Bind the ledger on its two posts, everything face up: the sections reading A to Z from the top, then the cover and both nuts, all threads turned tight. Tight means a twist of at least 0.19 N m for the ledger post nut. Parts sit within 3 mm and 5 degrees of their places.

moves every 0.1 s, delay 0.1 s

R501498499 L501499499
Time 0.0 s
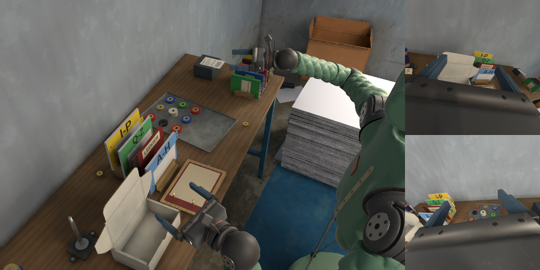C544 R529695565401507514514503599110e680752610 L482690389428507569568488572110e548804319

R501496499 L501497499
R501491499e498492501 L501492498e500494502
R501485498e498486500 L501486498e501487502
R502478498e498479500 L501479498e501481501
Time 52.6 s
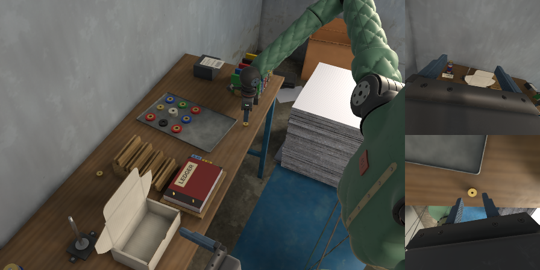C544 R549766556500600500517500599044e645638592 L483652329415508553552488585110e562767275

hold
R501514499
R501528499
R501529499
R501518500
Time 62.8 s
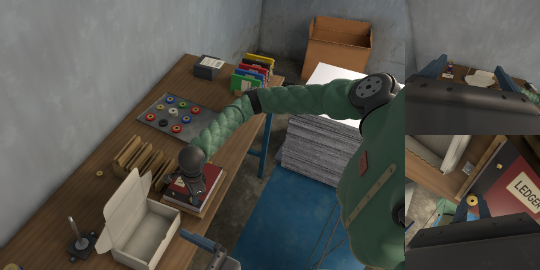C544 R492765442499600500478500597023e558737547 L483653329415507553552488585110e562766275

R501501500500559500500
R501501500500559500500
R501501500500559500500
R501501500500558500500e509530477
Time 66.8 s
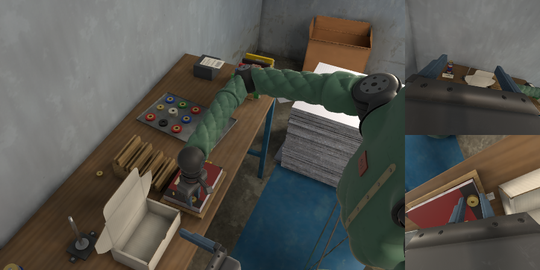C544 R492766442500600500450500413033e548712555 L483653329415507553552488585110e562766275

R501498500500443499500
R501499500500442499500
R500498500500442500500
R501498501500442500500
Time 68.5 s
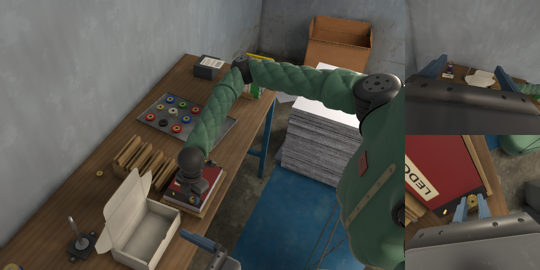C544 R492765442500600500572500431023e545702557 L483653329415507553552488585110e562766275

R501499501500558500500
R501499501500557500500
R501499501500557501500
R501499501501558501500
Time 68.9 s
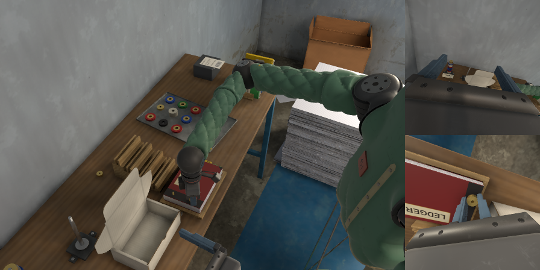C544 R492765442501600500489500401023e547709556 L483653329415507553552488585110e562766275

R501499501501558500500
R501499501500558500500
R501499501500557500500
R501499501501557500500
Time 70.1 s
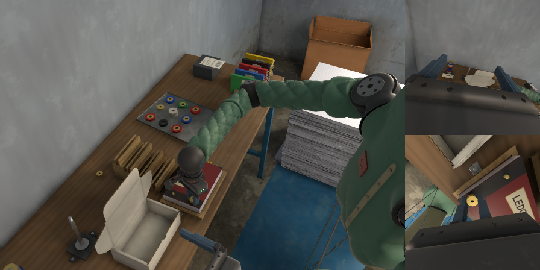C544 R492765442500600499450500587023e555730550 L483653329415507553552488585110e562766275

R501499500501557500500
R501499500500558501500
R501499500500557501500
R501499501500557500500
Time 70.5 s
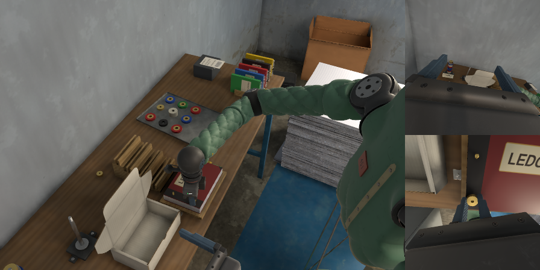C544 R492765442500600500531500595023e558739546 L483653329415507553552488585110e562766275

R501499501500558500500
R501499501500558500500
R501500501501557500500
R501499500501557500500
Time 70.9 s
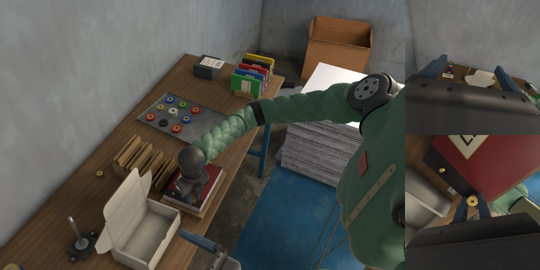C544 R491765442500600500587500550023e561747542 L483653329415507553552488585110e562766275

R502499500500553500500
R502499501500535500500
R502499501500514500500
hold
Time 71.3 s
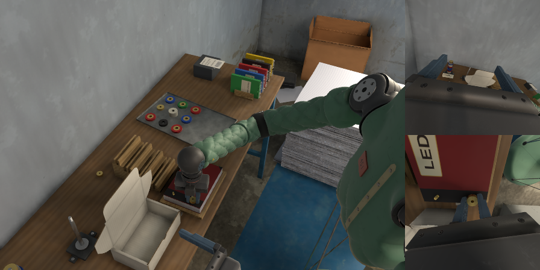C544 R491765442500600500598500481023e565756534 L483653329415507553552488585110e562766275

hold
R502499501500499500510
hold
hold
hold
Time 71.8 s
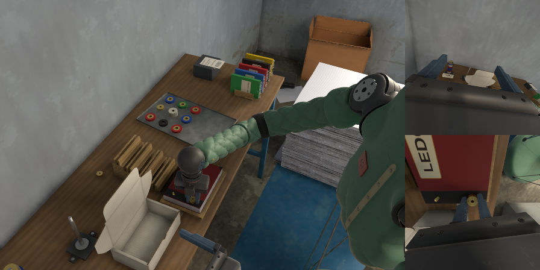C544 R491765442500600500598500480029e565757534 L483653329415507553552488585110e562766275

R501499500500496500500
R500499500500477500500
R500499500500456500500
R501498501500444500500
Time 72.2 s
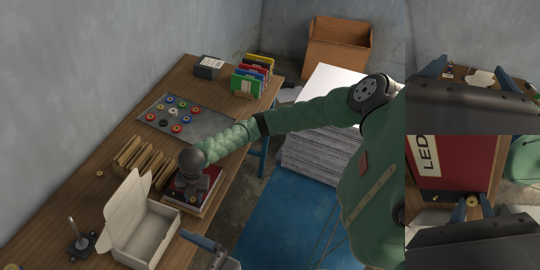C544 R492766442500600500600500493033e564755536 L483653329415507553552488585110e562766275

R501498501499442500500
R501498501499443500500
R501499501499443500500
R501499501500443499500
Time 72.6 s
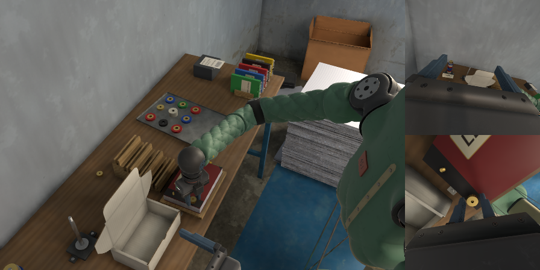C544 R492766442499600500573500568033e560743544 L483653329415507553552488585110e562766275

R501498500500442499500
R501498500499443500500
R501498500499442500500
R501498500499442500500
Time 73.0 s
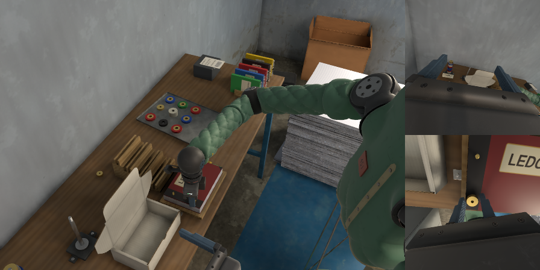C544 R492766442500600500499500600033e556733549 L483653329415507553552488585110e562766275

R501498501500442500500
R501499501500442500500
R501499500500442499500
R501499500499442499500
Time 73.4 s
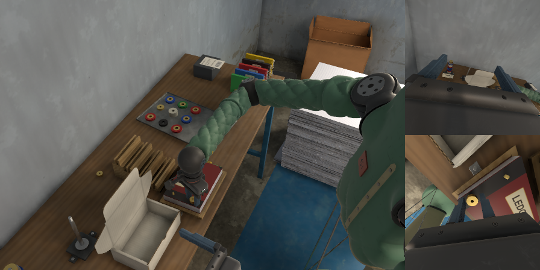C544 R492766442500600500425500566033e553724552 L483653329415507553552488585110e562766275

R501498500499442500500
R501498501500442500500
R501498500500442500500
R501499500500443499500
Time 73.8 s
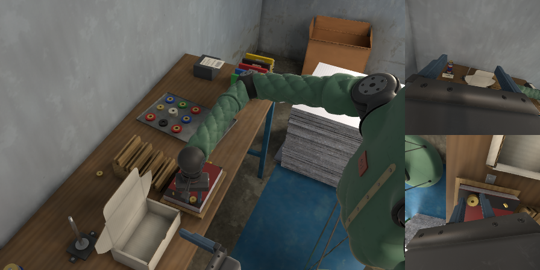C544 R492766442500600500401500488033e550717554 L483653329415507553552488585110e562766275

R501499500499443499500
R501498500499443500500
R501498501500442500500
R501498501500441500500
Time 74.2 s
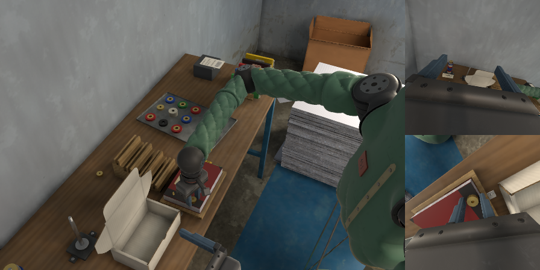C544 R492766442500600500449500414033e548709556 L483653329415507553552488585110e562766275

R501499501500442499500
R501499500500442500500
R501499500500442500500
R500498500500443500500
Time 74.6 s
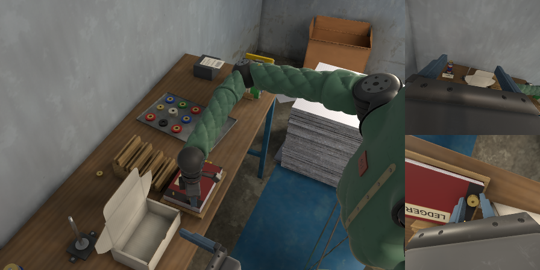C544 R492766442500600500531500405033e546704556 L483653329415507553552488585110e562766275

R501498500500446499500
R501498500500466500500
hold
R501499501500498500500
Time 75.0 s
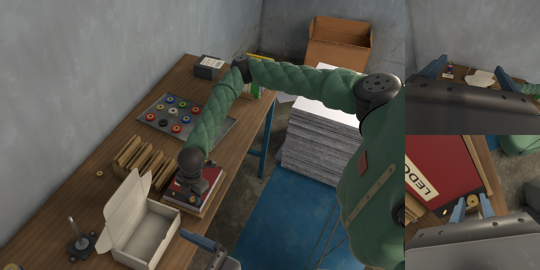C544 R492766442500600501579500439033e544700557 L483653329415507553552488585110e562766275

hold
hold
R501499500500500500467
hold
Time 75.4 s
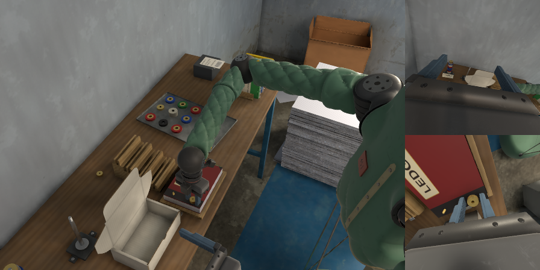C544 R492766443500600501580500440033e545700557 L483653329415507553552488585110e562766275

hold
hold
R501498500500504500500
R501499500500523500500
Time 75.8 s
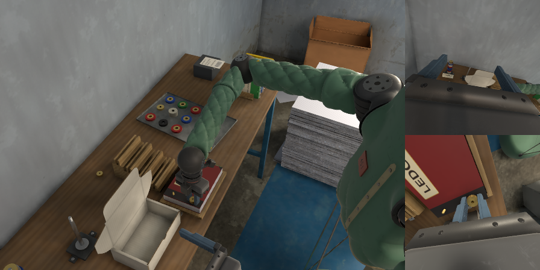C544 R492766442500600501580500441023e544700557 L483653329415507553552488585110e562766275

R501499500500544501500
R501499500500555501500
R501499500500558501500
R501499500500557500500
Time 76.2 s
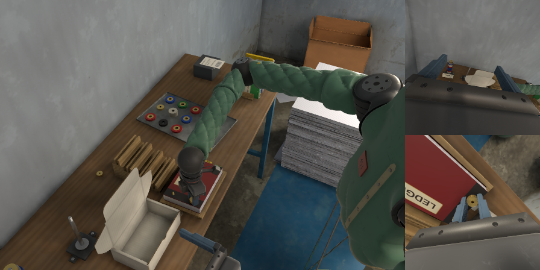C544 R492766442500600500539500408023e546704556 L483653329415507553552488585110e562766275

R501499501500558500500
R501499501500558501500
R501499501501557501500
R501499501501558500500
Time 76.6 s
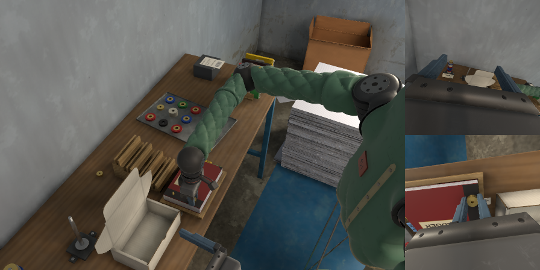C544 R492766442500600500459500409023e548710556 L483653329415507553552488585110e562766275

R501499501500557500500
R501499501500558500500
R501499501501558500500
R501499501501557500500
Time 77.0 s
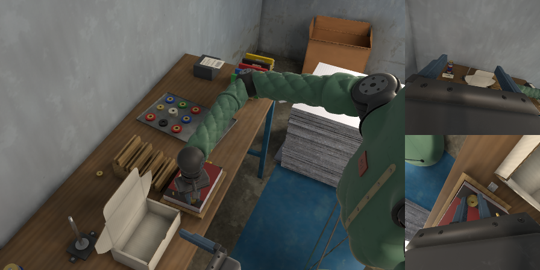C544 R492766442500600499405500470023e550717554 L483653329415507553552488585110e562766275

R501499501501557500500
R501499501500557501500
R502499501500558501500
R502499501500558500500
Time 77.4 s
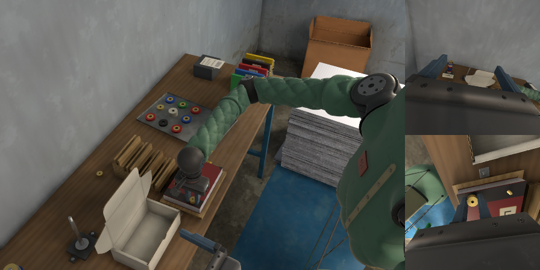C544 R491766442500600499419500558023e553726552 L483653329415507553552488585110e562766275

R502499501501559500500
R502499501501557500500
R502499500500558500500
R502499500500558500500
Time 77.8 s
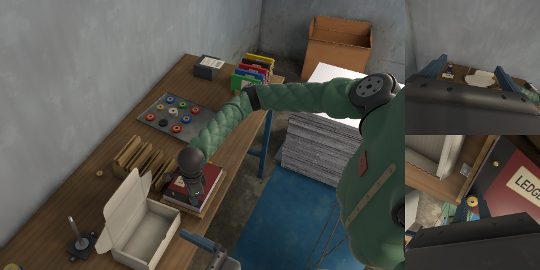C544 R491766442500600500479500598023e555732550 L483653329415507553552488585110e562766275

R502499500500557500500
R501499501500557500500
R501499501500558500500
R502499500501558500500
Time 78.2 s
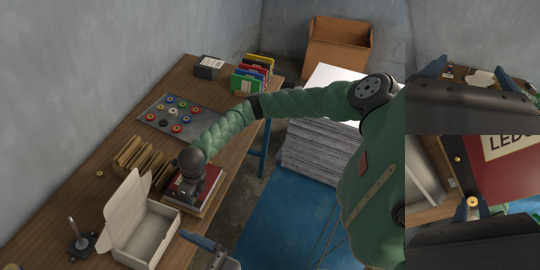C544 R491766442500600500558500582023e559741545 L483653329415507553552488585110e562766275

R502499500501558500500
R502499500500557500500
R501499500500554500500
R502499500500535500500
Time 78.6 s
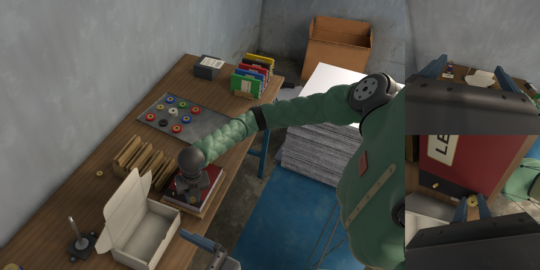C544 R491766442500600500599500511023e563751538 L483653329415507553552488585110e562766275

hold
hold
hold
R501499501500499500510
hold
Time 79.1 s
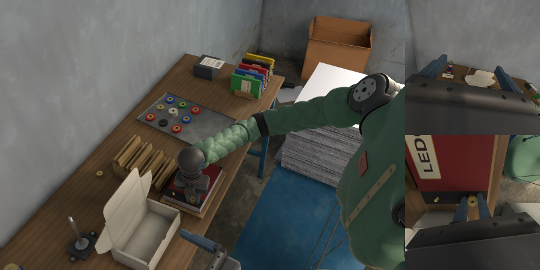C544 R492766442500600500598500480023e565756535 L483653329415507553552488585110e562766275

hold
R501499500
R501499500500487500500
R501498500500465500500
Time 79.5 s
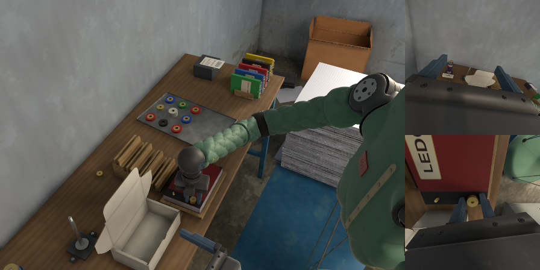C544 R492766443500600500598500481033e565756535 L483653329415507553552488585110e562766275

R501498500500449500500
R501498501499444500500
R501499501499442500500
R501499501499442500500
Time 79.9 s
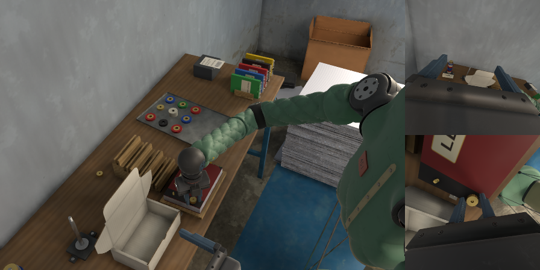C544 R492766442500600500586500551033e560744543 L483653329415507553552488585110e562766275

R501498500500442500500
R501498500500443499500
R501498501500443499500
R501499501499443500500
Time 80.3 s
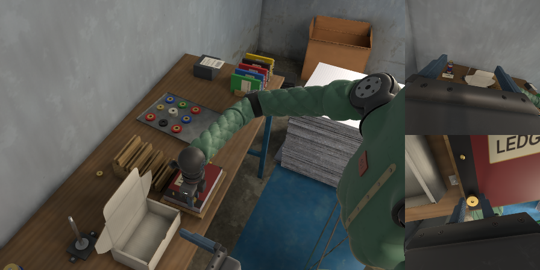C544 R492766442500600500519500598033e556733549 L483653329415507553552488585110e562766275

R501498500499443500500
R501498500499443499500
R501498500499444499500
R501499500499443500500
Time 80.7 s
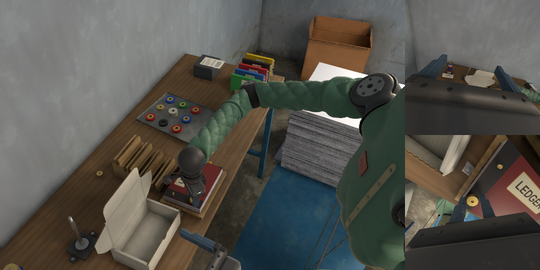C544 R492766442500600500449500586033e554727551 L483653329415507553552488585110e562766275

R501499501500442500500
R501498501500441500500
R501498501499443500500
R501498500499443500500
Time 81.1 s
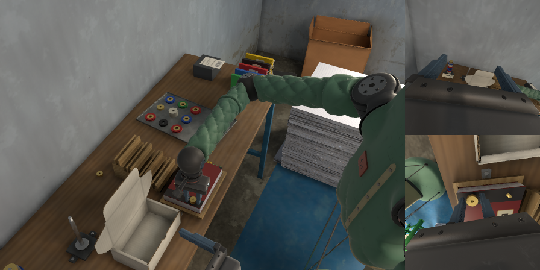C544 R492766442500600500402500520033e551719554 L483653329415507553552488585110e562766275

R501499500500443500500
R500498500500442500500
R501499500500443499500
R501498500500443499500
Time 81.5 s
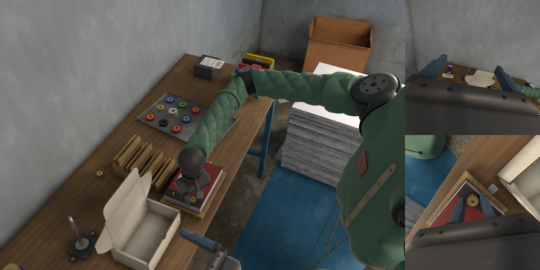C544 R491766442500600500426500433033e548711555 L483653329415507553552488585110e562766275

R501499500500442500500
R501498501499442500500
R501498501500443499500
R501498500500442500500
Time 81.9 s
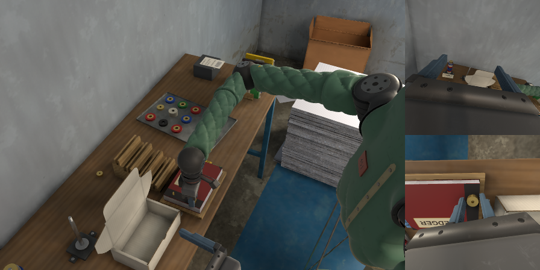C544 R492766442500600500499500400033e546705556 L483653329415507553552488585110e562766275

R501499500500442500500
R501499501500443500500
R500498500500454500500
R501499500500477500500
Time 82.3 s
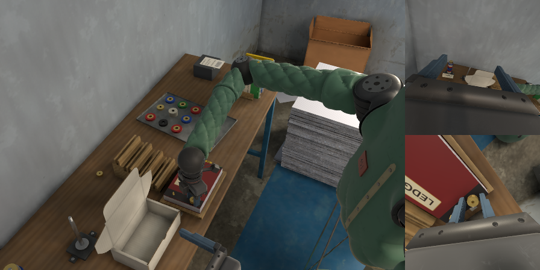C544 R492766442500600500567501426033e545701557 L483653329415507553552488585110e562766275

hold
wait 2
R501498500500500500467
hold
hold
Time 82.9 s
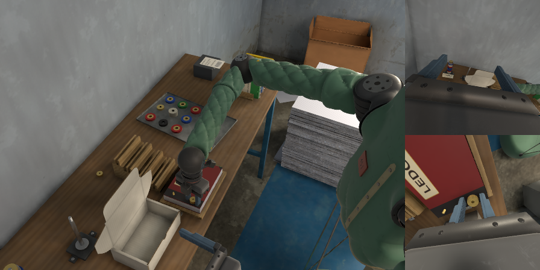C544 R492766442500600500580501441033e545700557 L483653329415507553552488585110e562766275

hold
hold
hold
R501499501500513500500
R501499500500535500500
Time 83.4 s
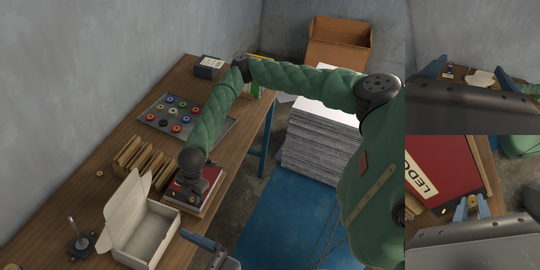C544 R492766442500600500581500441023e544700557 L483653329415507553552488585110e562766275

R501499500500552500500
R501499501500557500500
R501499501500558501500
R501499501500557501500
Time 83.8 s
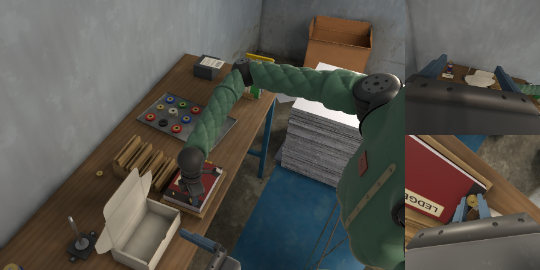C544 R492766442500600500529500404023e546705556 L483653329415507553552488585110e562766275

R501499501500557500500
R501499501500558500500
R501499501501558500500
R501499501501557500500
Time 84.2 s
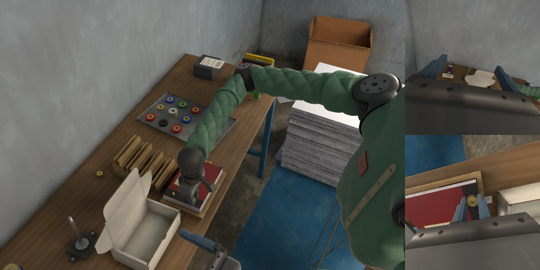C544 R492766442501600500449500414023e548711556 L483653329415507553552488585110e562766275

R501499501501558501500
R501499501501558501500
R501499501500558500500
R501499501500558500500
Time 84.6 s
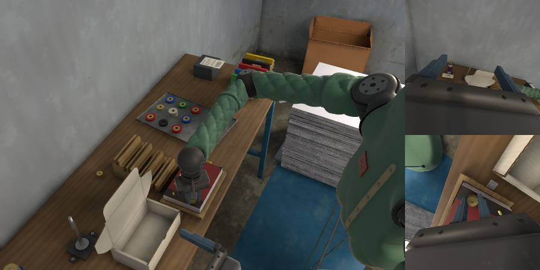C544 R491766442500600500402500480023e550717554 L483653329415507553552488585110e562766275

R501499501500558500500
R502499501501558500500
R501499501501557500500
R501499501500557500500
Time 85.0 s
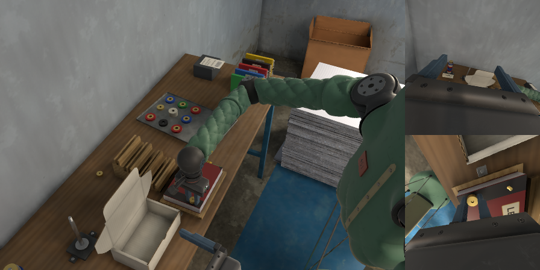C544 R491766442500600500420501560023e553724552 L483653329415507553552488585110e562766275

R501499500500557501500
R501499501501558501500
R501499501501557500500
R501499500500558500500
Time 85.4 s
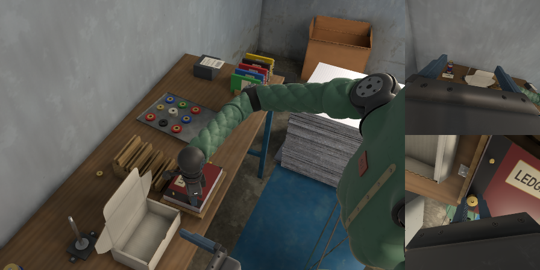C544 R491766442500600500489500599023e556732549 L483653329415507553552488585110e562766275

R501499500500557501500
R501499501501559501500
R502500501500558500500
R502500500500557500500
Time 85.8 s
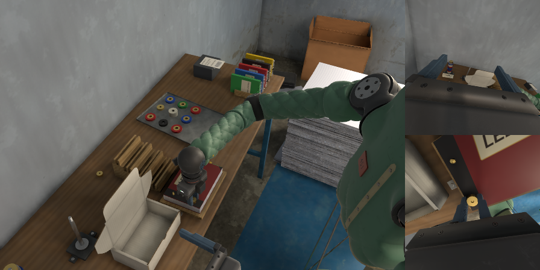C544 R491766442499600500567500575023e559742545 L483653329415507553552488585110e562766275

R502500500500557500500
R502500500500558500500
R502500500500546500500
R502500500500522500500
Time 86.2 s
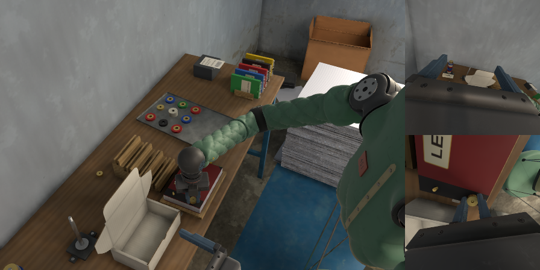C544 R491766442500600500600500491023e564755536 L483653329415507553552488585110e562766275

R502499500500506500500
hold
hold
R502499501500499500510
